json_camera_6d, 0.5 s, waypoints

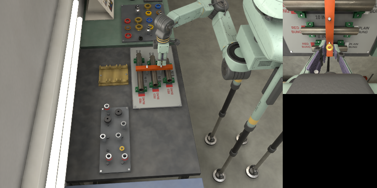R 106 -177 1452, 1 60 80, -6 -80 60, 21. Base. Camera 1165, -1 -60 -80
{"arm": {"position": [0.106, -0.177, 1.452], "rotation": [-0.998, 0.051, -0.029, -0.058, -0.797, 0.601], "gripper": 0.021}, "base": [0.000, 0.000, 0.000]}

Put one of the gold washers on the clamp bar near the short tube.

{"arm": {"position": [0.107, -0.162, 1.473], "rotation": [-0.998, 0.046, -0.036, -0.058, -0.797, 0.601], "gripper": 0.000}, "base": [0.000, 0.000, 0.000]}
